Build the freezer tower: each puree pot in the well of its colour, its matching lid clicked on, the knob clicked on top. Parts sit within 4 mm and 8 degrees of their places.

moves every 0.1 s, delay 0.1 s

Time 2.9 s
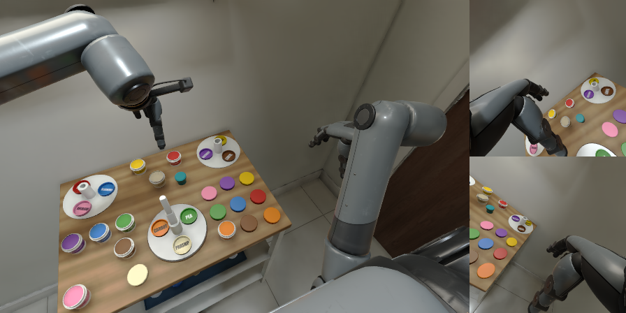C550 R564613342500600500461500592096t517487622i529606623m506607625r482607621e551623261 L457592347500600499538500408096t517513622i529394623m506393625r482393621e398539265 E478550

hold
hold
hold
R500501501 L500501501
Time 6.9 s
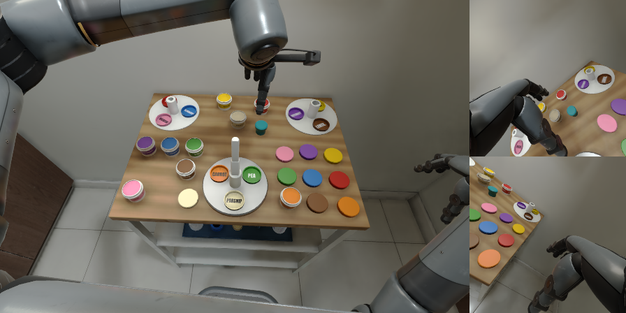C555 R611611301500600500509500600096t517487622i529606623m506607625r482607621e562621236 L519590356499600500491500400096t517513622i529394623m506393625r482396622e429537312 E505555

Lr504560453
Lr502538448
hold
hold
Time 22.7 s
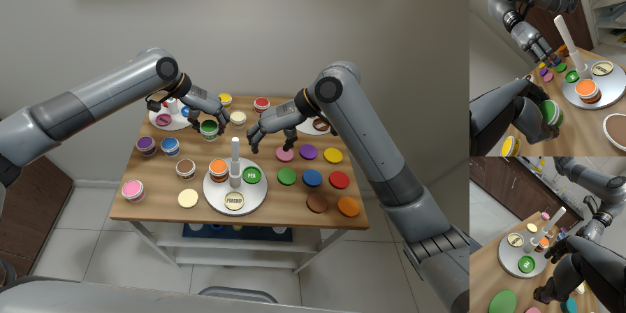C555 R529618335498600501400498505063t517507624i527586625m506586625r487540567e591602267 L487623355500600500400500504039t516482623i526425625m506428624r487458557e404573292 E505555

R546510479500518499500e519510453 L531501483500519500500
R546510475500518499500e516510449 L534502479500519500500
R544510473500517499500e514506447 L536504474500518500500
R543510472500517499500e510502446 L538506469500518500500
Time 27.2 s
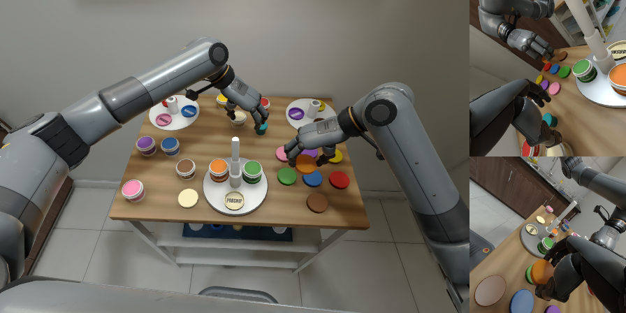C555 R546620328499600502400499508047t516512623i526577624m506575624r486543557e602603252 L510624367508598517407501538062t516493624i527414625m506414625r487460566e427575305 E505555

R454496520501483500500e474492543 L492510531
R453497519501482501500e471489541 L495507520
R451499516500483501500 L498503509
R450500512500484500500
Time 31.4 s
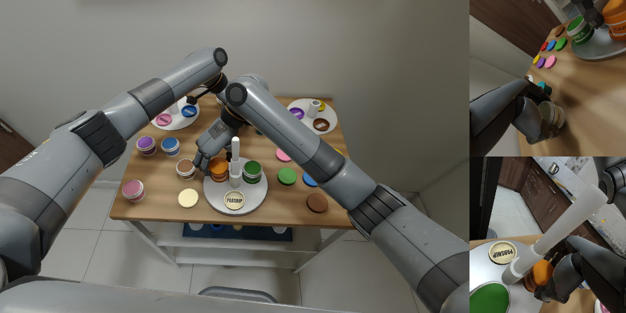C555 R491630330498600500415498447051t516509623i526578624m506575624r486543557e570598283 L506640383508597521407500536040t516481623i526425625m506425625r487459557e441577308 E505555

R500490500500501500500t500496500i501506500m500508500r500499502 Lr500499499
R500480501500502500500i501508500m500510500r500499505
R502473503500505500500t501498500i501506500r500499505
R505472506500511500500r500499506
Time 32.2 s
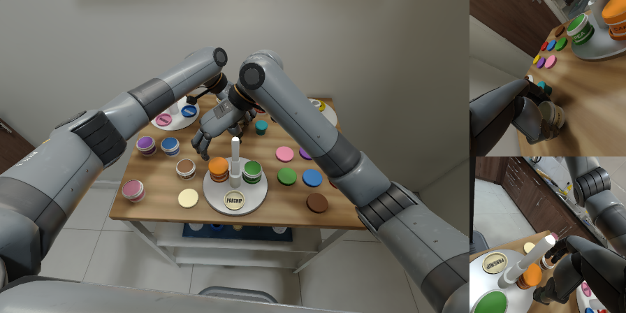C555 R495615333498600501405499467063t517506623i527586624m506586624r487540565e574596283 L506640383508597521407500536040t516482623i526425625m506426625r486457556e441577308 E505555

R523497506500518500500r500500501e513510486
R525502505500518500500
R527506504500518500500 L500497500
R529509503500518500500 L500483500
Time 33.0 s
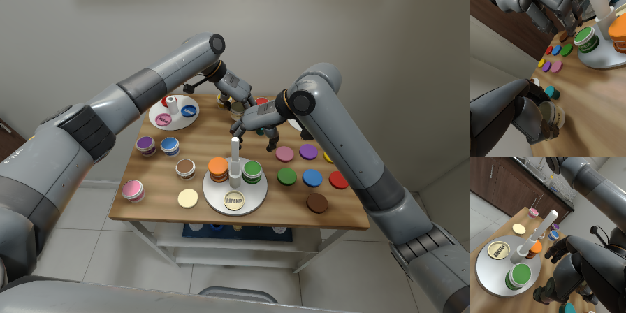C555 R517618336499600502403499523063t517506623i527586624m506586624r487540567e588605266 L505628383508597521407500536040t516482623i526425625m506426625r486457556e436573308 E505555

R530514494500517499500 L479467467499506500500
R529514492500518499500 L475478460499506500500
R527513491500518499500 L474485456499506500500t503471492i499517496m500516495
R525510490500517499500 L475491452499507500500
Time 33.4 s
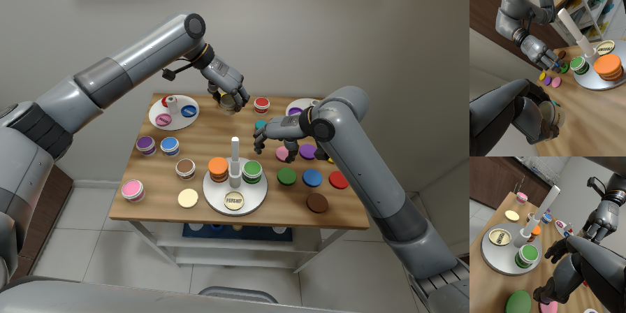C555 R531624334499600502412499548063t517506623i527586624m506586624r487540567e594609252 L498612370509597521409499542040t516482623i526425625m506426625r486457556e419570304 E505555

R522508490500515500500 L477496451499507500500
R515506493500510500500 L479500450499506500500e464497471
R509504496500506499500 L482503449499506499500e467495470
R504501498 L485506449499506500500e471495470
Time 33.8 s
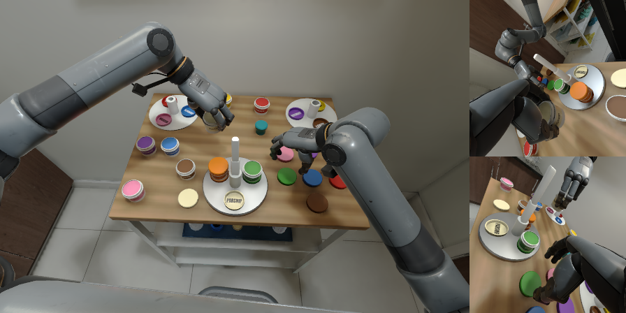C555 R540627331500600502425499566063t517506623i527586624m506586624r487540567e596611241 L488610349511597520414499550040t516482623i526425625m506426625r486457556e402570292 E505555

R501500499500501500500 L490509449499506500500e476496472
L498514449499507500500e482498476
L507518451499507500500
L518522458499507500500
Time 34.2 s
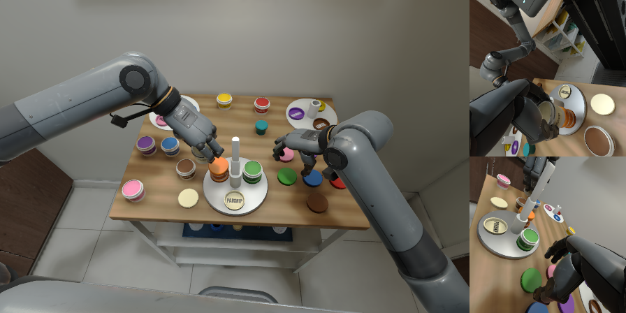C555 R541628330500600502427499568063t517506623i527586624m506586624r487540567e596611239 L484614326513597519419500558040t516482623i526425625m506426625r486457556e391568279 E505555

L527525466499507500500
L534526477499506500500
L535523487499505500500
L527516494500503499500
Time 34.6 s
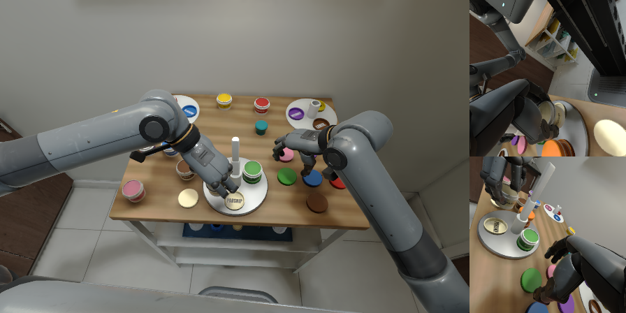C555 R541628330500600502427499568063t517506623i527586624m506586624r487540567e596611239 L494624311515598516425500566040t516482623i526425625m506426625r486457556e394575280 E505555

L516509498
L506504499500501500500
hold
hold
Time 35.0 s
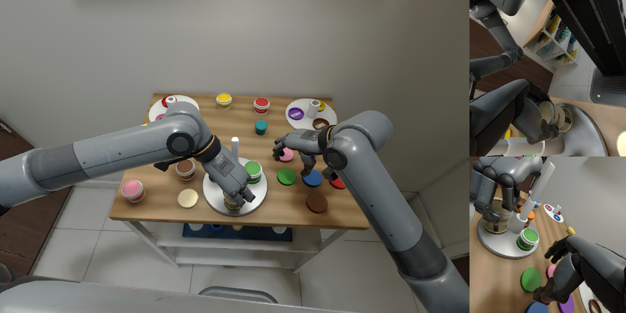C555 R541628330500600502427499568063t517506623i527586624m506586624r487540567e596611239 L502629310515598516427500568040t516482623i526425625m506426625r486457556e400581283 E505555

hold
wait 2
L501499499
L501499498
hold
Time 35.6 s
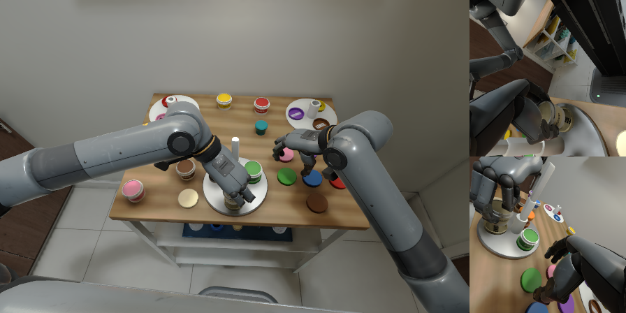C555 R541628330500600502427499568063t517506623i527586624m506586624r487540567e596611239 L503629309515598516427500569040t516482623i526425625m506426625r486457556e400581283 E505555

R500500500 L500499499
hold
hold
R500514500 L500506501500500499500
R501528500e495505489 L500511502499500499500
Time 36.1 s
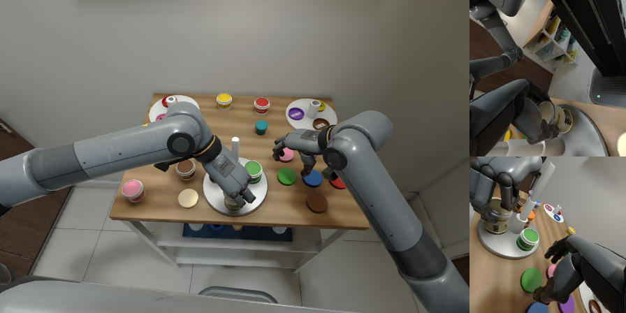C555 R541628330500600502427499568063t517506623i527586624m506586624r487540567e596611239 L503629309515598516427500569040t516482623i526425625m506426625r486457556e400581283 E505555

R501532500 L500514501
R500528500501500500500 L501513501
R500520500 L500511501
R500511499t500504500i500496500m500497500 L500508500t501478495i499513497m500512496
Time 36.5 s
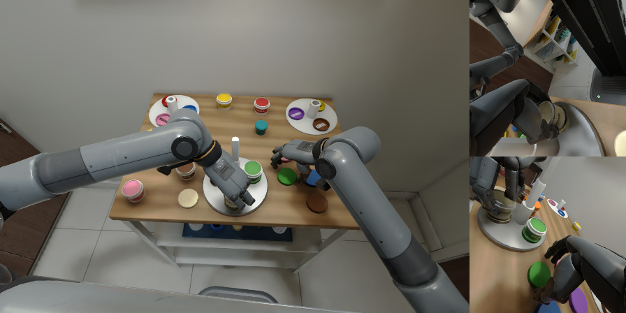C555 R541640330500600502427499568063t517506623i527586624m506586624r487540567e594613235 L503634309516598515427502569040t516482623i526425625m506426625r486457556e401583283 E505555

R500505499t500509500i499491500m500492500 Lt500492499i500504499m500504499
Rt500513500i499488500m500488500 Lt500501500i500499500m500499500
Rt501509500i500497500m500498500r500500499 L500501500499500500500i500498500
Rt502520498i500494499m500495499r500500497 Lt501501500i500498500m500498500
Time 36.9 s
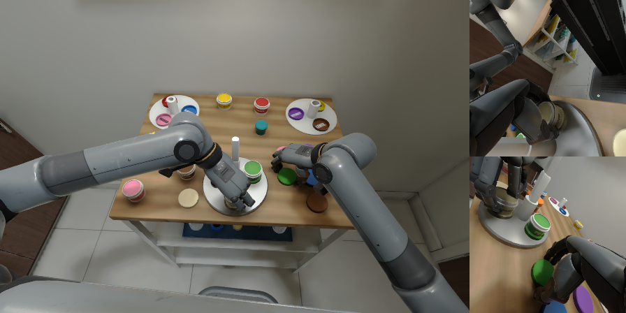C555 R541643330500600503427499568054t516509623i526579624m506579624r487540567e594613235 L503636310516598515427502569042t516484623i526424624m506425625r486457556e401584283 E505555

Rt503531495i499490499m500492498 Lt501501500i500497500m500497500
Rt503532494i499486498m500489497r500500497 Lt501505500i501495500m500494500r500501502
Rt503532494i499483498m500487497r500500497 Lt501510500i501490500m500490500r500501505
Rt503531493i499482497m500486497r500500497 Lt500508500i501493500m500492500r500501505
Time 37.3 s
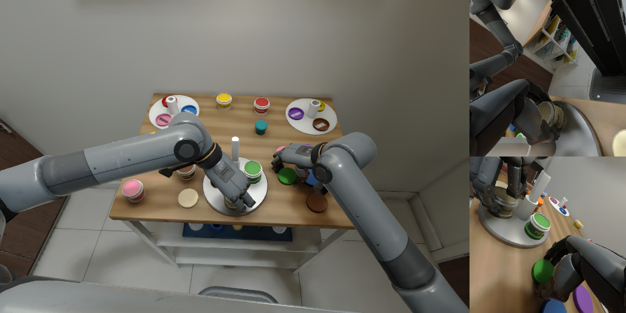C555 R541642330501600502427499568048t516514623i526579625m506578624r487540564e594613235 L503637310516598514427502569048t516486623i526421624m506421625r486457557e401584283 E505555

Rr500500497 Lt500504500r500501505
R500501501t503532493r500500497 Lm500499500r500501505
R500491500 L500499501r500501505
R498477501500499500500r500501497 L500496500
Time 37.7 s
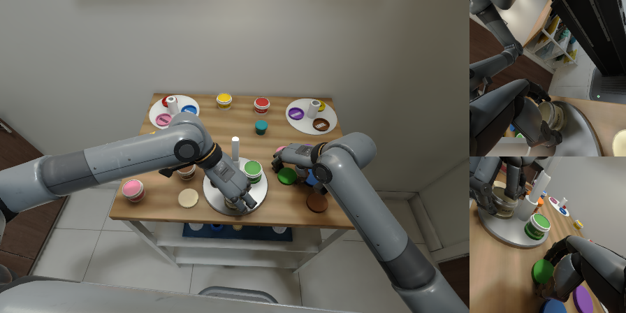C555 R541642330501600502427499568047t516514623i526578625m506577624r487540560e594613235 L503637310516598514427502569063t517493623i527414625m506414625r487459563e401584283 E505555

R489466502500497500500 L498485498
R479463503500494500500 L493475496499500501500
R469468503500493500500t505532493r500501499 L484473498495500505500
R462475501500493500500 L474478501492500509500
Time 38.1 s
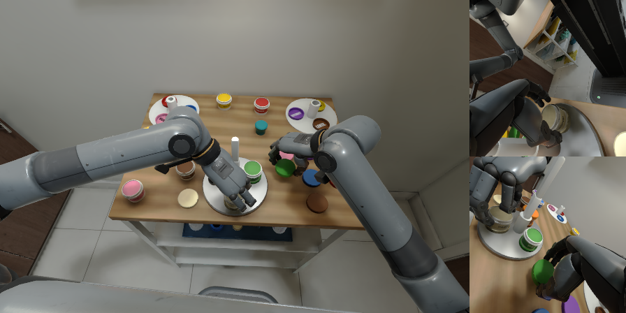C555 R537630331501600502424499565047t515514623i526578625m506577624r487541557e594612241 L501630309516598514427502569062t517493623i527414625m506414625r487459566e399581283 E505555

R460483498499495500500e482502523 L464489505492500508500
R461488496499497501500 L456500508494500505500
R470492496500498501500 L455507508497500503500
R481495497 L458509507
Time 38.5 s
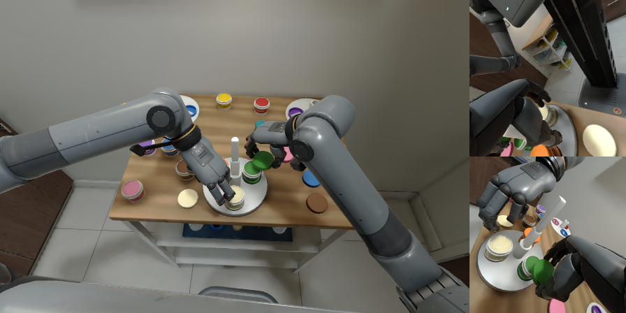C555 R520622330500600502419499558047t516514624i526578625m506577624r487542557e587612252 L486625310506600504427502568062t517493623i527414625m506414625r487459566e394573280 E505555

R492499498 L470507505499500501500
L482504502
R501500500 L492502501
L497501500500500501500
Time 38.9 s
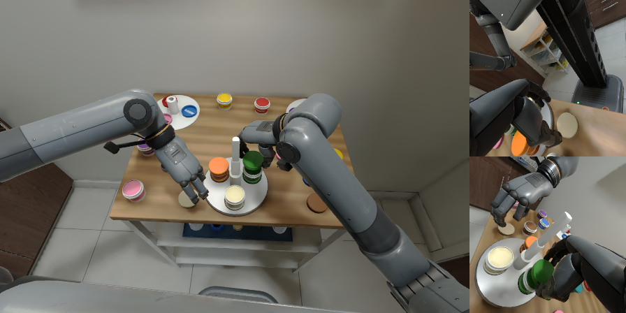C555 R515621329500600502418499558047t516514624i526578625m506577624r487542557e586612254 L473628312505600502427502568062t517493623i527414625m506414625r487459566e389569275 E505555

hold
hold
R500508499501500500500t504534492i499482497m500486496r500501500 L500514501e501503501
R500516498t504535491i498481496m500485495 L500527501
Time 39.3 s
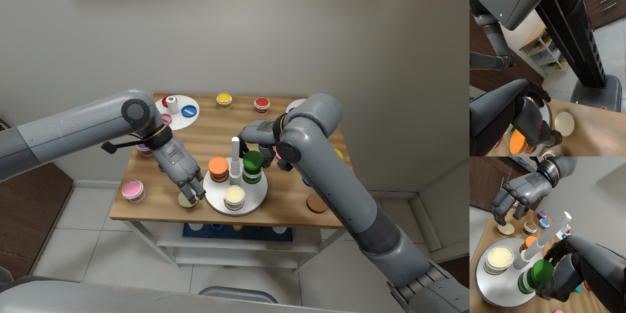C555 R515620329500600502418499558047t516514624i526578625m506577624r487542557e586612254 L472628312504600502427501568062t517493623i527414625m506414625r487459566e388569274 E505555

R501518499501500500500 L500531501
R501516500 L499528501
R500516499m500485496 L500520500
R500515499 L500511499t500496500i500503500m500503500
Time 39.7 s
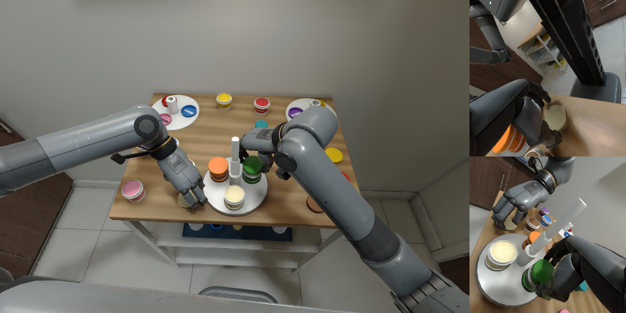C555 R515627329500600504418498558047t516514624i526578625m506577624r486543557e586613250 L472640312504600502427502568062t517493623i527414625m506414625r487459566e390573274 E505555

R501513500 L500505500t500491500i499509500m500508500
R501516500 Lt500498500i500504500m500505500
R501516500499500499500t504536491i499483497 Lt501488500i500505500m500504499r500500499
Lt502475497i499511499m500509498r500500497
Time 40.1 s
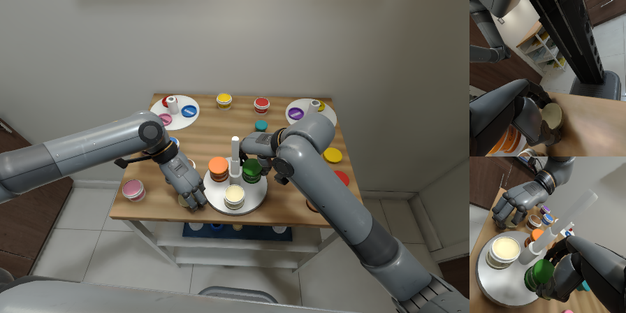C555 R515630330499600505418496558047t515514623i526578624m506577624r486543557e586614249 L472643313504600503427501568053t516489623i527419625m506420625r487459566e391575275 E505555

Lt503463492i499517498m500515496
Lr500500497
R501512500t503528494i499487498m500489497 Lt503466491i499519497m500516496r500500497
R501506501t501510499i500496499m500496499 Lt504467492
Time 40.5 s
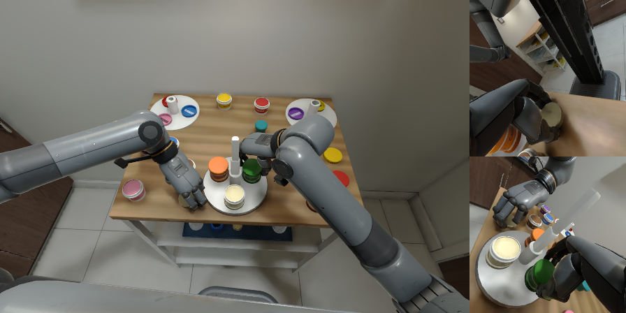C555 R515631330499600506418496558047t515513623i526577624m506577623r486543557e586614249 L472643313504600503427501568047t516485623i527420625m506421624r487459563e391575275 E505555

R500499501t500499500i500501500m500500501 L500500501t504468492i499518497r500500497
R500498501t500499500i500501500m500501500 L500487501t504469492r500500497
R500498501t500499500i500501500m500501500 L502472500500499499500
R501496500t500499500i500502500m500502500 L513461498501495499500m500515496r500499497
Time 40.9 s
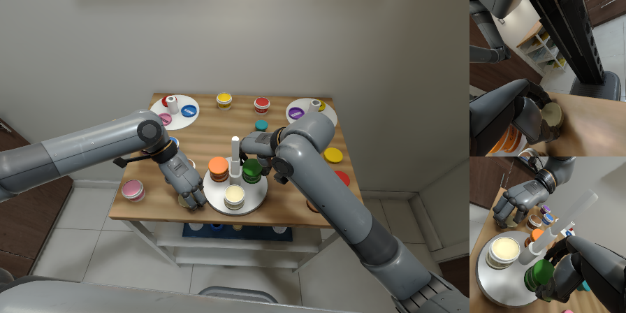C555 R515630329500600504418498558051t515511623i526579624m506578624r486543557e586613249 L472641312504600502427501568047t516485624i527420625m506421624r487459560e390574274 E505555

R501492499t500495500i501506500m500506500r500499502 L526459496501490499500
R503482502t501493500i501508500m500509500r500499505 L538466494501486499500i499517497
R507474508499501500500t502496500i500505500m500506500r500497507 L546476492502483499500r500499499
R518473520498503501500t502499500r500498507 L549485493502483498500
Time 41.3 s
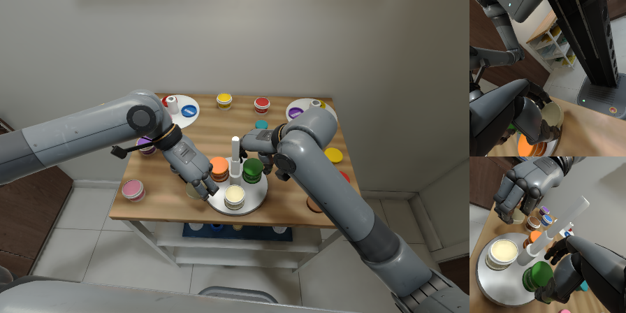C555 R516626330500600504418498558060t515507623i527584624m506583624r487542558e587613251 L482625311504600505418501558047t516485624i527420625m506421624r487458557e390570276 E505555

R528477531497505502500t501505500i500496500m500497501r500499506 L546492496502484498500
R534485537496507503500t500507500i499494500m500495501 L535498499502488498500
R537492539496508504500 L523501500501493498500
R538498539495510505500t500505500i500496500m500496500e500491515 L511502500
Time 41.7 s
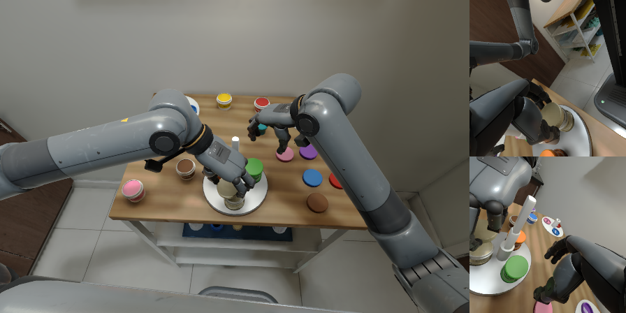C555 R526616341498600500423498564058t517509623i527583624m506584625r487540566e588608260 L501620310504600509407501538047t516485623i527420625m506421624r486458556e396576282 E505555

R537502539495511505500t501507500i500497500m500497499r500500499
R536505539495512505500t500501500i500499500m500498500r500499500
R537507539495513506500t500506500i500497500m500496500r500500499
R537508539495513507500t500499500i500500501m500500501r500500501
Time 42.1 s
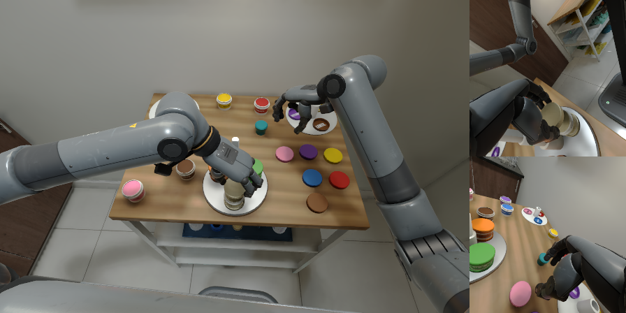C555 R542617359489599492434499575048t517515623i527579624m506580624r487540566e588604267 L504621310505599509406502535047t516485623i527420625m506421624r486458556e398578283 E505555

R537509540495514507500
R536508541495515508500i500501500m500502500
R535506541496515508500
R533504540496514508500
